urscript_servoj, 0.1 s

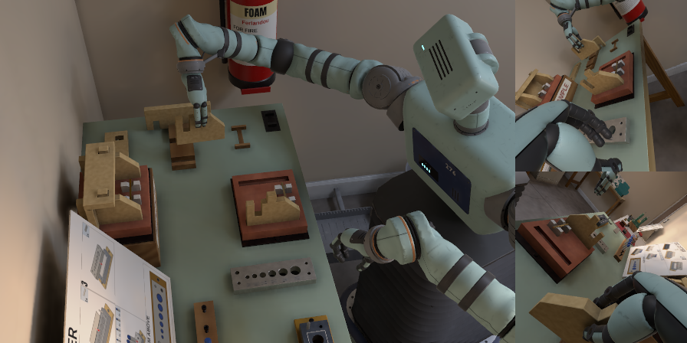R joints 50 76 2 80 150 -123 -12, 526 -416 964, 5 3 -100, 33 94 4, 10, tips 11 27 105, 21 48 107, 5 50 105. L joints 98 77 -58 126 123 -70 25, 441 99 973, 0 0 -100, -36 93 0, 23, tips 12 -21 104, 20 -57 105, 6 -58 105. Torso joints 133. Base. Camera 920 587 1931, -33 -60 -73, -88 48 1
servoj([0.8786, 1.3220, 0.0306, 1.4043, 2.6163, -2.1452, -0.2042]) # right
rq_move(224) # right
set_thumb([0.011, 0.027, 0.105]) # right
set_index([0.021, 0.048, 0.107]) # right
set_middle([0.005, 0.050, 0.105]) # right
servoj([1.7082, 1.3452, -1.0085, 2.2073, 2.1549, -1.2269, 0.4391]) # left
rq_move(182) # left
set_thumb([0.012, -0.021, 0.104]) # left
set_index([0.020, -0.057, 0.105]) # left
set_middle([0.006, -0.058, 0.105]) # left
set_torso([0.133])
set_base([0.000, 0.000, 0.0000])

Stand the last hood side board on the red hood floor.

servoj([0.7166, 1.3014, 0.1716, 1.6829, 2.5760, -1.9773, -0.1269]) # right
rq_move(255) # right
set_thumb([0.014, 0.045, 0.099]) # right
set_index([0.019, 0.037, 0.103]) # right
set_middle([0.005, 0.043, 0.102]) # right
set_thumb([0.013, -0.021, 0.104]) # left
